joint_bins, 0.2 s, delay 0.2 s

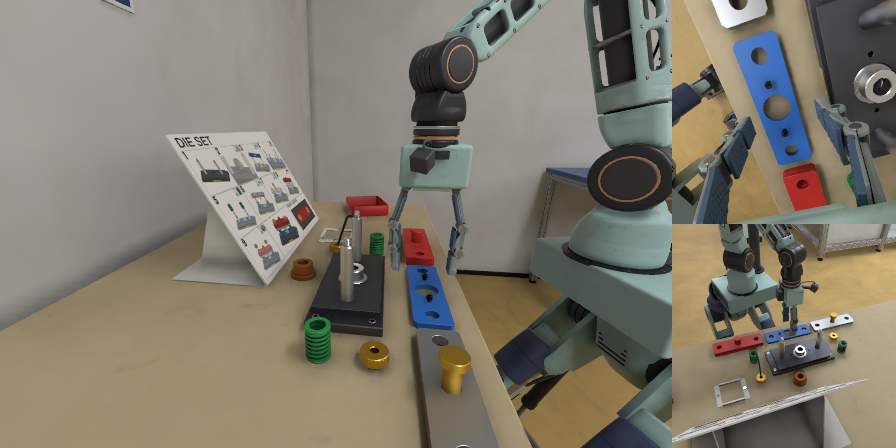R joints 57 12 67 124 -15 51 -55, 392 27 66, 1 0 -100, 96 -27 1, 75. Torso joints 254. Base. Camera 565 467 272, -7 -95 -30, -100 7 -1

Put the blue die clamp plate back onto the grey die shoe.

128 128 128 128 128 128 128 139 128 128 128 128
